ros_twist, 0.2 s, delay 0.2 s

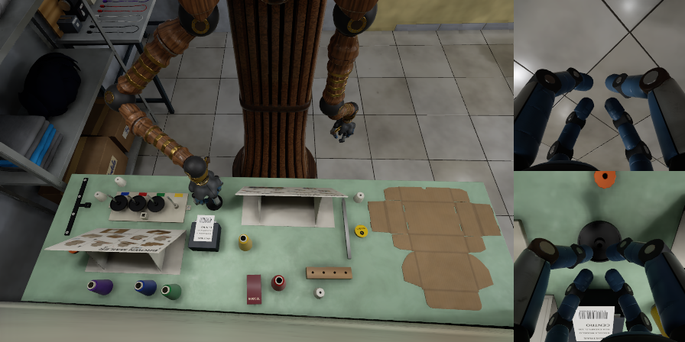R 456 -275 844, -1 0 -100, 70 71 0, 31, tips 0 -25 178, 26 0 179, 0 25 178, -26 0 178. L -177 441 425, 0 0 -100, 0 -100 0, 30, tips 0 24 178, 25 0 179, 0 -25 179, -25 0 179. Base. Camera 908 17 1975, -46 -7 -89, -6 100 -5

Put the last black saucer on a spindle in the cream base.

right_twist: {linear: {x: 0.001, y: 0.000, z: -0.103}, angular: {x: 0.00, y: 0.00, z: 0.00}}
right_gripper: {position: 0.031}
right_thumb: {thumb_x: 0.000, thumb_y: 0.000, thumb_z: 0.000}
right_index: {index_x: 0.000, index_y: 0.000, index_z: 0.000}
right_middle: {middle_x: 0.000, middle_y: 0.000, middle_z: 0.000}
right_ring: {ring_x: 0.000, ring_y: 0.000, ring_z: 0.000}
left_twist: {linear: {x: 0.000, y: 0.000, z: 0.000}, angular: {x: 0.00, y: 0.00, z: 0.00}}
left_gripper: {position: 0.030}
left_thumb: {thumb_x: 0.000, thumb_y: 0.000, thumb_z: 0.000}
left_index: {index_x: 0.000, index_y: 0.000, index_z: 0.000}
left_middle: {middle_x: 0.000, middle_y: 0.000, middle_z: 0.000}
left_ring: {ring_x: 0.000, ring_y: 0.000, ring_z: 0.000}
cmd_vel: {linear: {x: 0.000, y: 0.000}, angular: {z: 0.00}}
